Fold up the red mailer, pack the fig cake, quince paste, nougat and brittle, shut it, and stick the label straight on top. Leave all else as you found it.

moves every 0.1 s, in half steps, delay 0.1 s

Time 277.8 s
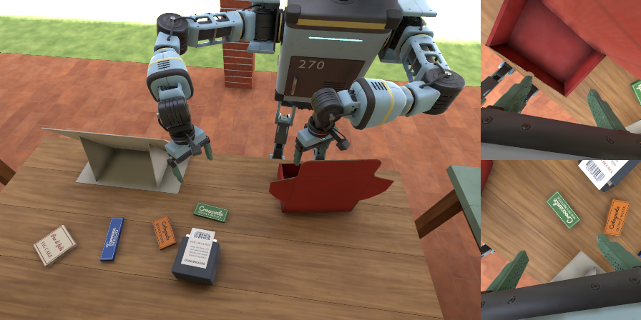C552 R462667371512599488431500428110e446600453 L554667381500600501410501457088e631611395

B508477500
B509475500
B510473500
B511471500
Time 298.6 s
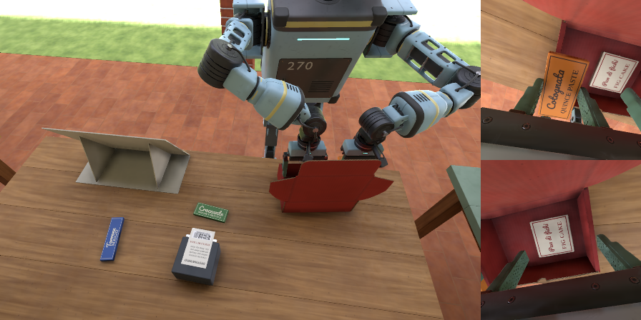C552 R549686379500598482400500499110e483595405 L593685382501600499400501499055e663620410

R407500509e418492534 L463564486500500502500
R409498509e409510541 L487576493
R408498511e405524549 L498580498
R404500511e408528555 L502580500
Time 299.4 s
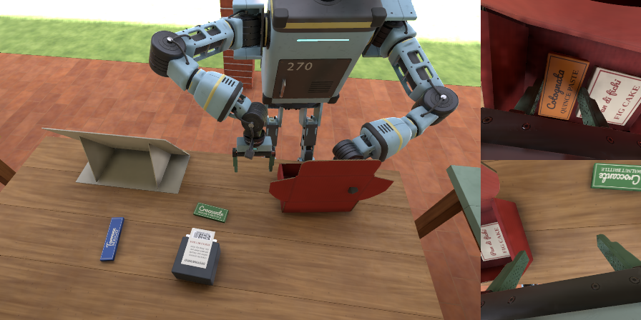C552 R507686384500598482400500499110e444601427 L583714378500600500400500499055e650636408

L500508502500500500511
hold
hold
hold
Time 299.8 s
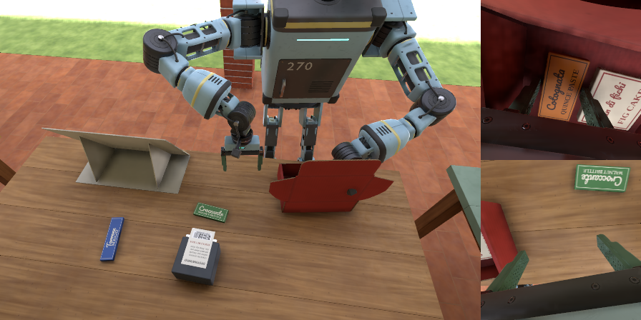C552 R500687385500598483400500499110e439603432 L583716379500600500400500499066e649637409

hold
hold
hold
R478506464504496500500 L500456500
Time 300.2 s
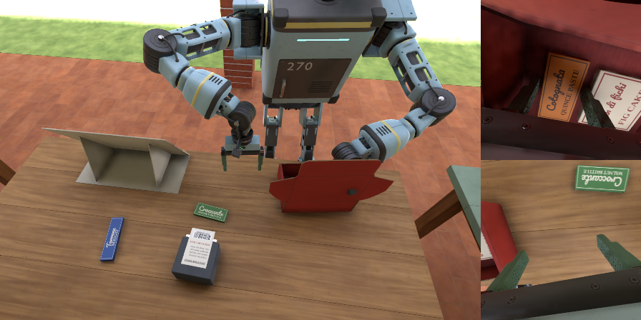C552 R500686385500598483400500499110e440602432 L583716378500600500400500499066e650637409

R457510427510490501464 L500410500e515448491
R450512415512490501500 L498392498e515438489
R450512417512490501500 L498400502e511446493
R450514419512488501500 L491420505502508500500e503458492
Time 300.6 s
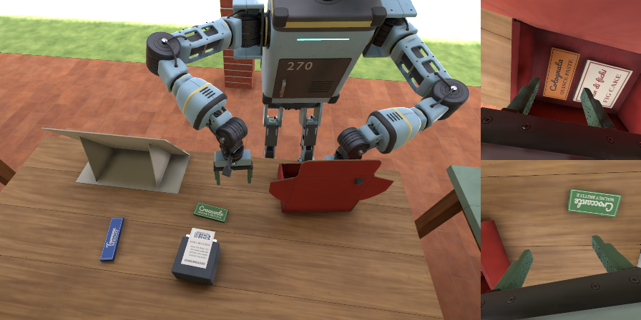C552 R489689368500600491400500492080e444604427 L583695379500600500400500499066e653626407

R450508415510488501500 L485436507500518500500
R452514421510490501500 L487462509500526498500
R453510423508490503500 L489474505500532500515
R469508451 L489484505500534500500
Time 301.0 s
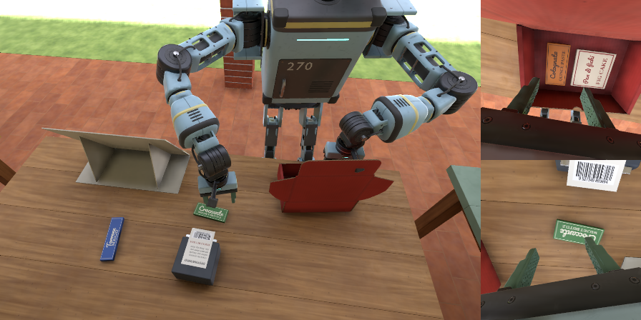C552 R479691350501600500401500483074e453609418 L580685380500600500402500518070e652620406

R490502483 L489484505500534500500
R498498500500500500500 L487482509500536500500
R500500502500500500500 L485484509500536500500
R500502500 L485486507500536500500
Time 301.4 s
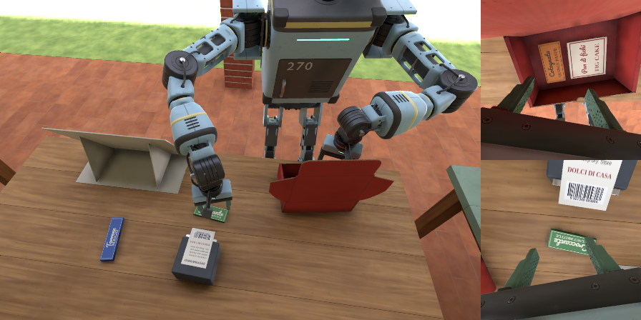C552 R477691348500600500402500482074e455610417 L577682382500600500409500540081e651619405

L485486507500536500500
L485486509500536500500e486486497
L485486509500534500500
L483486508500534500500
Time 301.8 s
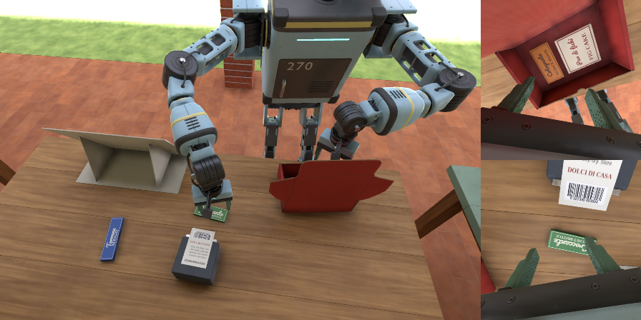C552 R477692348500600500402500482074e455610417 L574678383500600500425500566081e647616404

L483488508500536500500
L485486509500536500500
L485486509500536500500
L485486509500536500500
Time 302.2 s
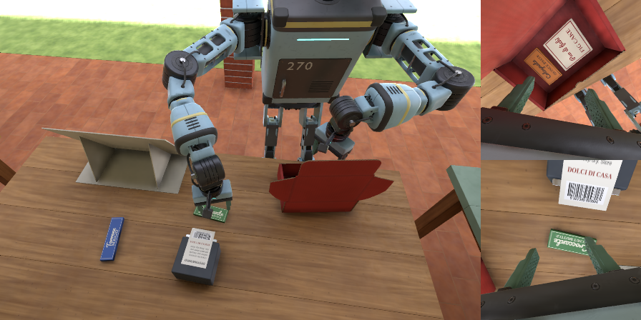C552 R477692348500600500402500482074e455610417 L570675385500600500447500585081e645615404

L483486506500534500500
L483486506498534500500
L485486509498536500500e488484497
L485486509500536500500
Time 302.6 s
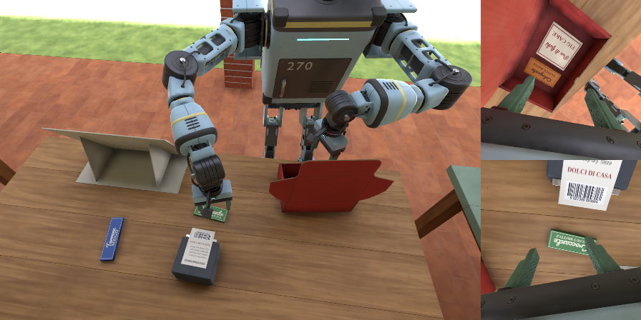C552 R477692348500600500402500482074e455610417 L567672387500600500468500595081e642614403

L485486509500536500500
L483484508500536500500
L485486509500534500500
L485486509500534500500
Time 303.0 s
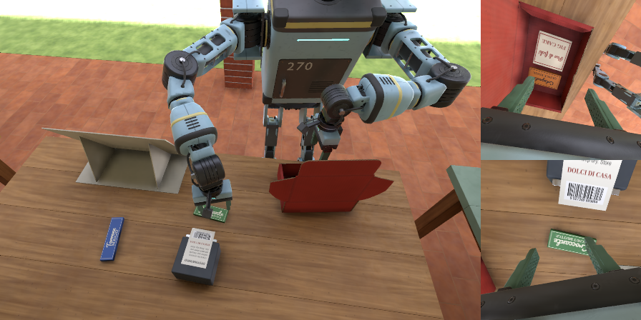C552 R477692348500600500402500482074e455610417 L564669389500600500496500600081e639611403

L485488509500534500500
L489492505500522500500
hold
hold
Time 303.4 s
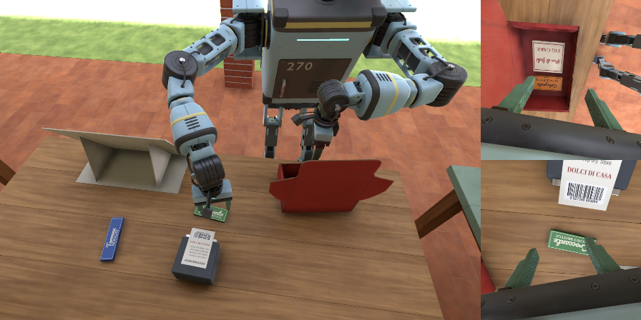C552 R477692348500600500402500482074e455610417 L561667390500600500515500599081e637610403

hold
B500499500
B502496499
B504492497
B505487496
B507483495
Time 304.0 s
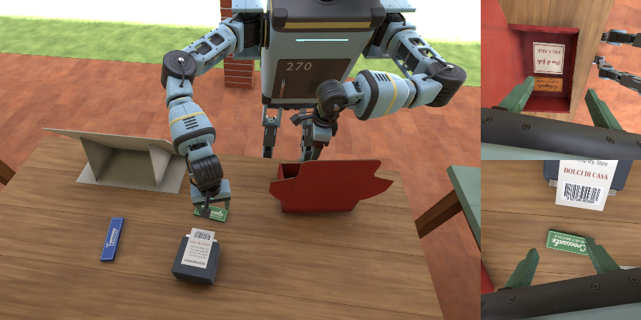C552 R474692348500600500401500483074e451610417 L558667389500600500516500599081e633610401

B509479494
B510475493
B511472492
B512470490
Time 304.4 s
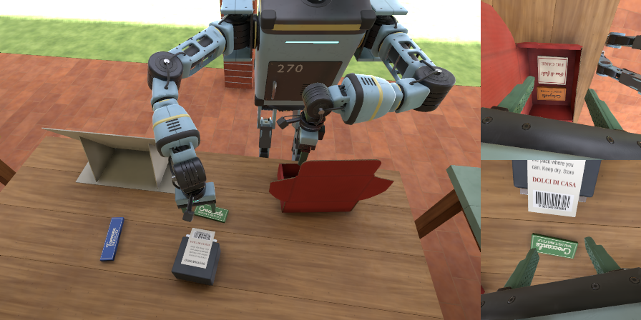C552 R462692346500600500401500485074e438610415 L546667385500600500518500598081e620611395

B513467490
B514465490
B515464489
B515464488
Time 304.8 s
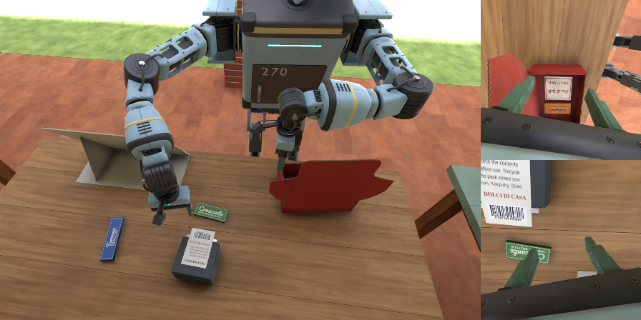C552 R445692343500600500401500488074e425610413 L530667380500600500520500598081e606610389

B515463489
B514463489
B514464489
B514466490
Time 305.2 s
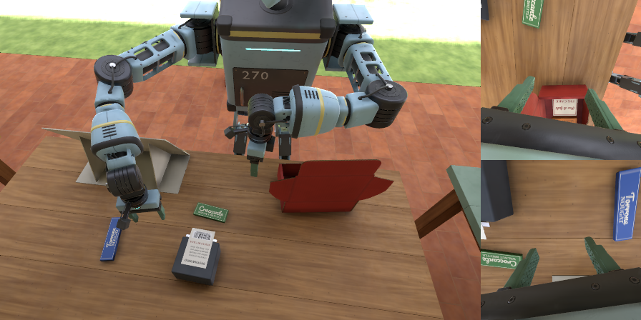C552 R423692341500600500400500491074e406610412 L510667375500600500524500597081e586610381

B513468490
B512470491
B511473492
B510477493
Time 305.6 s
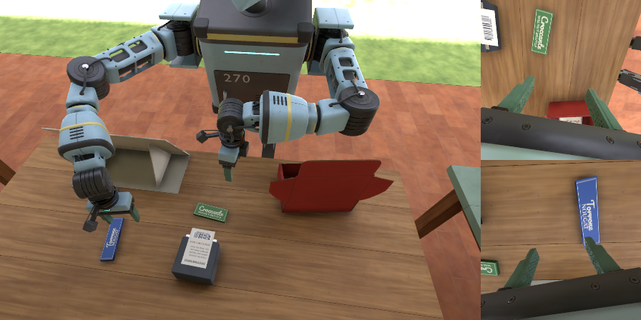C552 R402692339500600500400500494074e386610410 L490667370500600500527500596081e565610373

B508481494
B506484495
R502498500 B504488497
B503493498
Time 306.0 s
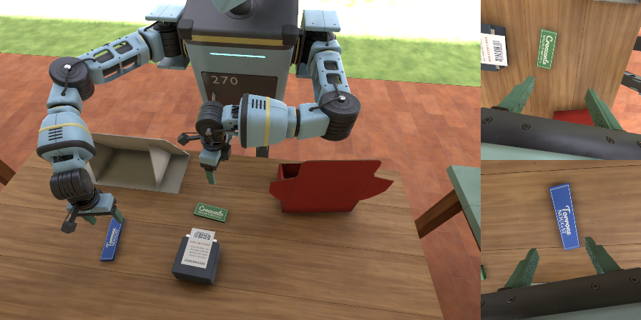C552 R391692339500600500400500496074e377610410 L479667368500600500529500596081e556610370

hold
hold
hold
hold
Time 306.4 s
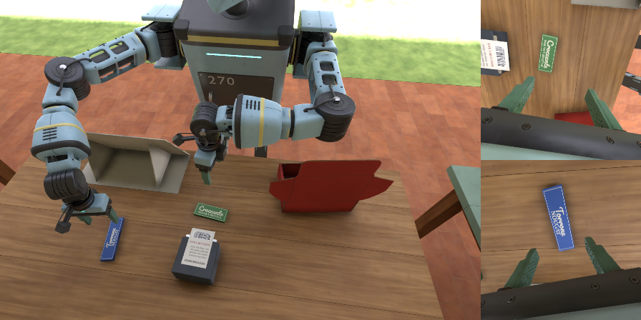C552 R390692339500600500400500496074e377610410 L478667368500600500529500596081e555610370

hold
hold
hold
hold
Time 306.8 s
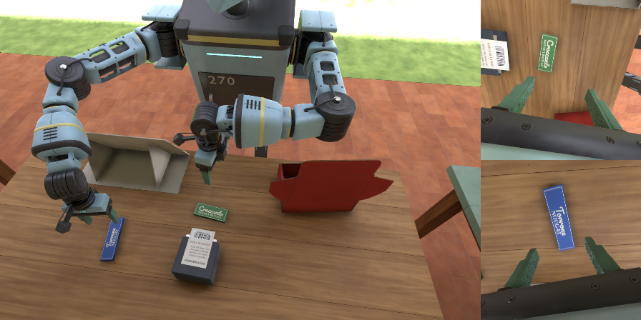C552 R390692339500600500400500496074e377610410 L478667368500600500529500596081e555610370

L498532484
L493564469
L492578463
L492574461
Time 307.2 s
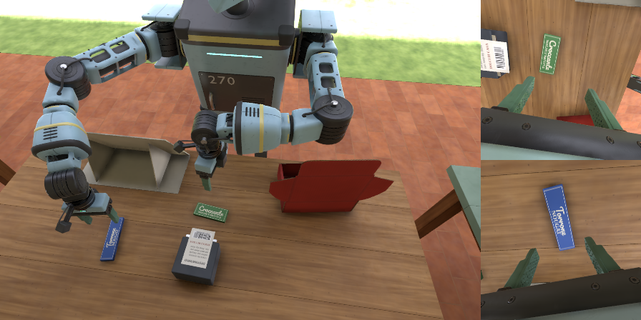C552 R390692339500600500400500496074e377611410 L478674365500600500529500596081e554615370

L492574463
L491568467
L496542480e490516503
L499514492
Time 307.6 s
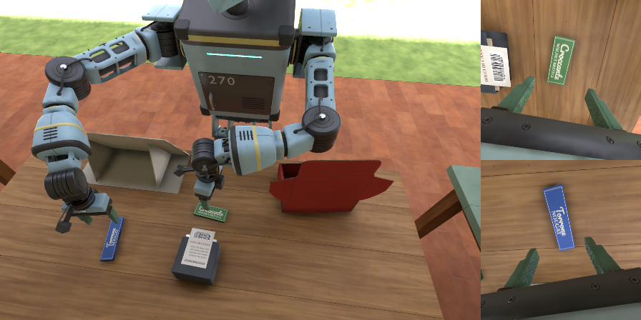C552 R390692339500600500400500496074e377611410 L476691356500600501529499596081e550624371

hold
hold
L500500500500502500500
hold
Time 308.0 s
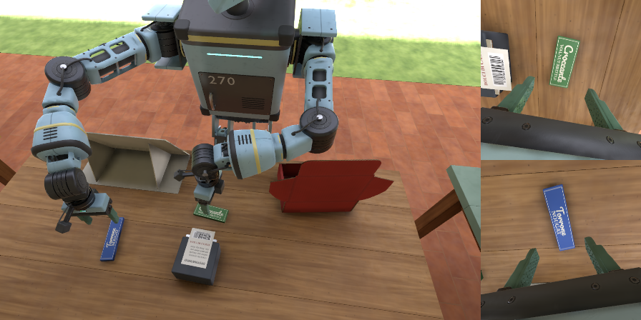C552 R390692339500600500400500496074e377610410 L476692356500600500529500596081e550624371

R499518494 L498516502
R498546484500498500500 L491546507500498500500
R496568478500496500500 L487568509500496500500
R496570478500496500500 L487570505
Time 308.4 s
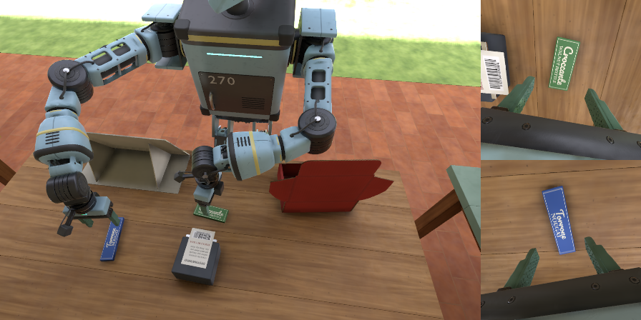C552 R389698337500600500400500495074e381617407 L474699357500600500529500596081e547629373

R496562483 L492560503
R499550492 L496550504
R500542498 L500544502
R500542500 L500540500e493516507
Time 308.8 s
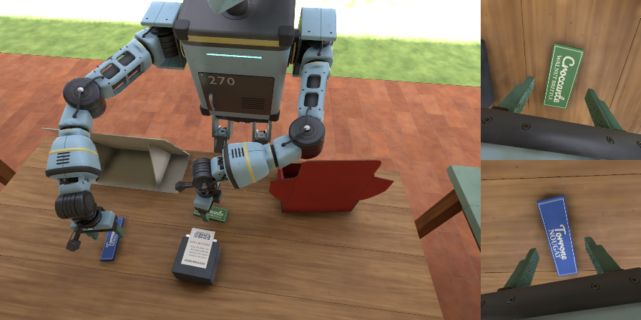C552 R389710334500600500400500494074e385624404 L473710358500600500528500596081e545635374

R498532500 L500532500e493510505
R500514500
hold
R500500500500498500500
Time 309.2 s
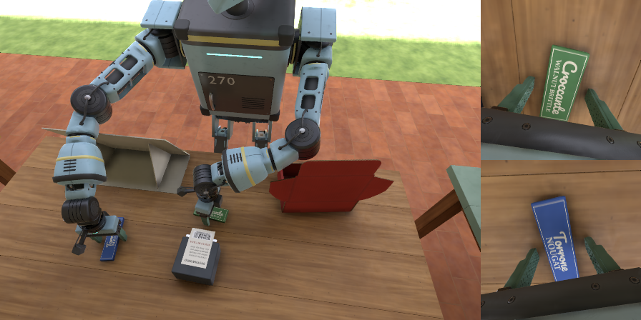C552 R389717334500600500400500494074e388628403 L473717358500600500528500596081e543637376

hold
R500500500500500500460 L500500500500498500460
R500500500500500500460 L500500500500498500460
R498500500500500500460 L500500500500500500460
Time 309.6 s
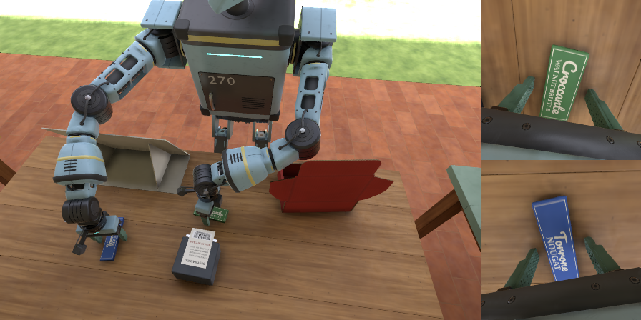C552 R389717334500600500400500493066e388628403 L473717358500600500528500596073e543637376

R500500500500500500460 L500500500500500500460
R500500500500500500460 L500500500500500500460
R500500500500500500490 L500500500500500500490
R500500500500500500490 L500500500500500500490
R500500500500500500490 L500500500500500500490
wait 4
R502456502e481462504 L500456500500490500500
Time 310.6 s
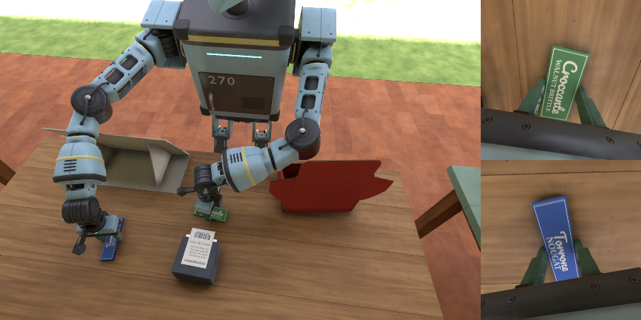C552 R389717334500600500400500493042e388628403 L473717358500600500528500596049e543637376

R505414507e464432515 L502414500500478500500
R512398521498502500500e453426527 L502400502500474500500
R522408538500504500500e452434535 L503416510502472500500
R526412543500506500500e456438540 L503440508500468500500
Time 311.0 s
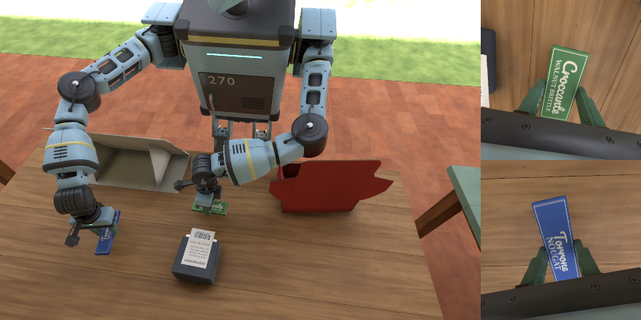C552 R390702336500600499400500494042e381617406 L473702358500600500515500599049e546630373

R528412543500506500500e462446538 L503462506500466500500
R528414543500506500500e470448535 L503474506502466500500
R528412545e474450536 L501472506502466500500
R530412545502504500500e478456536 L503472508500464500500
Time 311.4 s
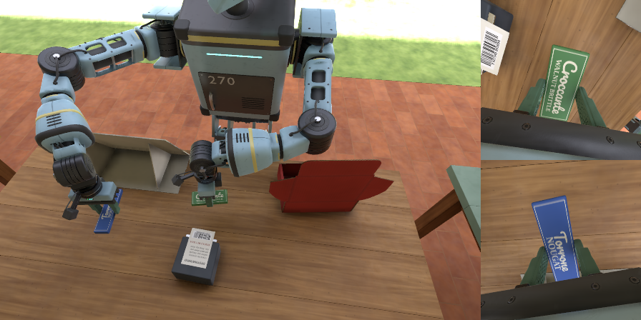C552 R396683345499600498400499498042e372604415 L474692359500600500489500599049e549625372

R530412545500506498500e480462534 L505474511500464498500
R528412545500506498500e482460536 L503472508500466500500
R528416545502506500500e489462529 L503474510502466500500
R530412545500504500500e491464529 L503472508500464500500
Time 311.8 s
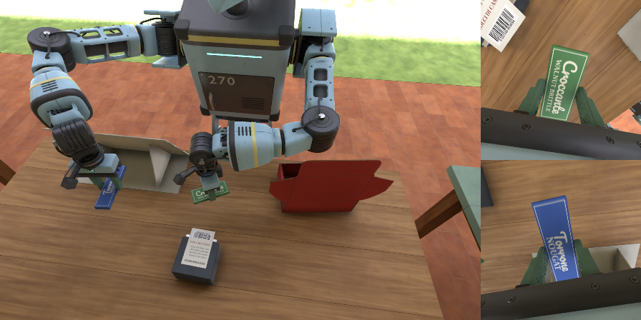C552 R403661356500600498400500503042e367593425 L475685362500600500459500591049e551622371

R531416547500504500500e491468529 L505474509500464500500
R535424556500506500500e493470527 L505472509500466500500
R542436564500506500500e491474529 L505474511502466500500
R547446573500504500500e491476529 L503470510500464500500
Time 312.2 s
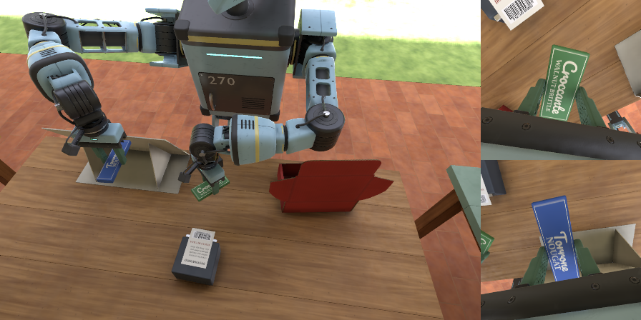C552 R411644368499600497400500506042e365586432 L475679364500600500436500577049e552619370

R550462579502504500500e493482527 L503476512500464498500e502490500
R552466580500506500500e496482524 L503472508500466500500e502490498
R552470582500506498500e498482522 L503476508502466500500e504490496
R552466582500506498500e500478520 L505470509500464500500
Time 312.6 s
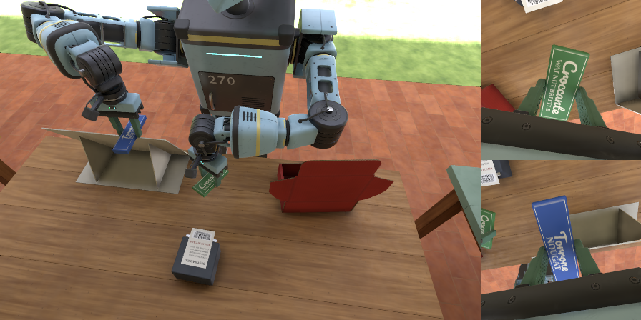C552 R422635385499600496401499510042e364582438 L476673366500600500418500557049e553617370

R549472575e505476513 L505472511500464500500
R530482545500502500500 L503472510500466500500
R511494515 L503474508502466500500
L503474508502464500500
